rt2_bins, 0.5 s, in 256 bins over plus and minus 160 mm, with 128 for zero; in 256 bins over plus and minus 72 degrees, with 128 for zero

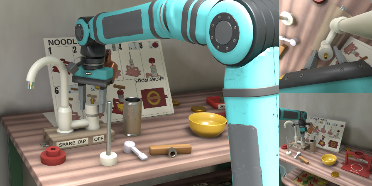R 731 -96 99, 0 0 -100, 92 40 0, 52. Camera -227 665 515, 68 -68 -29, -70 -72 4

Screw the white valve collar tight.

0 128 128 128 128 128 226 134
